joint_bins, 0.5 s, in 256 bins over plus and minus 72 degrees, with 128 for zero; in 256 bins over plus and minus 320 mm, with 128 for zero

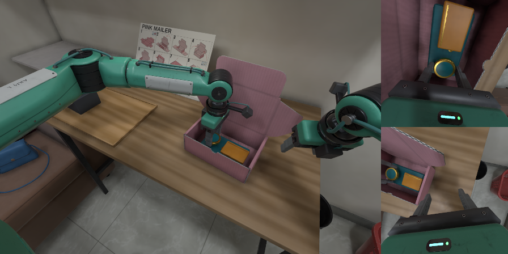R joints 118 53 -118 107 -84 61 -155, 629 -259 156, 33 18 -93, 45 -89 -1, 71. L joints 90 13 -94 80 91 -86 -25, 634 -12 54, 0 -1 -100, -100 4 0, 55. Torso joints 510. Base. Camera 228 -169 523, 61 38 -70, 53 -85 0

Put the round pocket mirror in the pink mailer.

127 128 127 128 127 127 128 164 126 128 127 127 126 130 128 113 131 128 128 128
